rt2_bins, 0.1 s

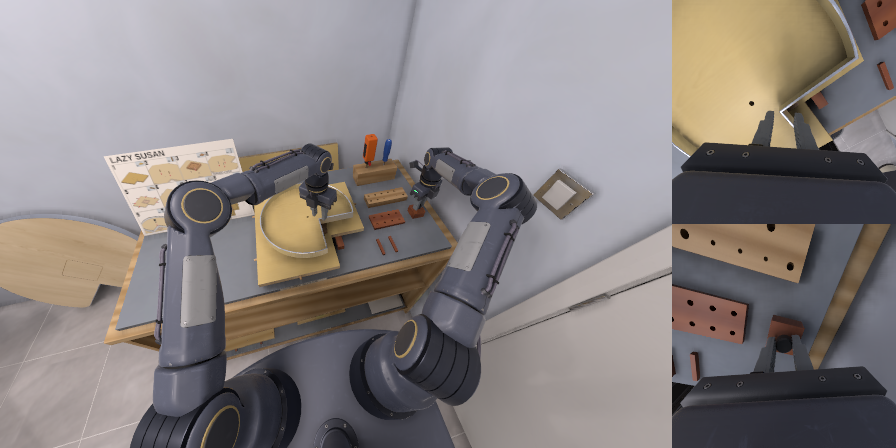R 566 -494 70, 0 0 -100, 35 -94 0, 22. L 547 -86 151, 0 1 -100, -67 -74 0, 28. Base. Head -14 52. Camera 47 -20 739, 60 -15 -79, -24 -97 0

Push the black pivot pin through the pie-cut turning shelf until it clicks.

0 128 128 133 128 128 128 255 126 134 130 128 128 132 115 128 128 128 128 128
